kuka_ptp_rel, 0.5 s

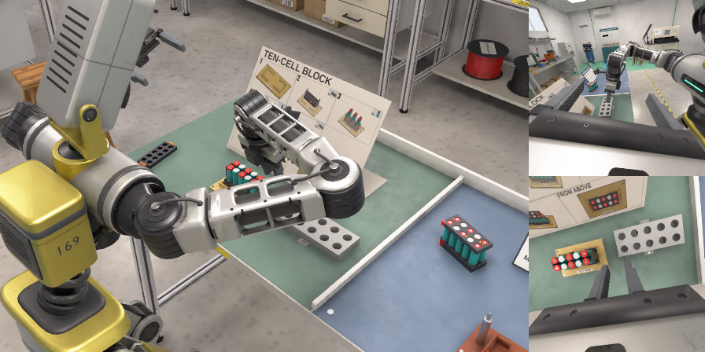R joints 107 45 -95 123 -94 86 80, 413 -143 161, 31 -1 -95, -3 -100 0, 27. L joints 40 39 3 123 -57 75 -41, 338 126 370, 3 -100 -7, -94 0 -33, 110. Torso joints 343. Base. Camera -387 -854 996, 58 53 -62, 68 -74 0

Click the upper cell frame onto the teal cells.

R: PTP_REL {A1 3.17, A2 24.89, A3 -0.21, A4 7.12, A5 2.01, A6 1.48, A7 -17.95}
L: PTP_REL {A1 -0.20, A2 -0.01, A3 0.10, A4 0.02, A5 0.02, A6 0.04, A7 -0.12}
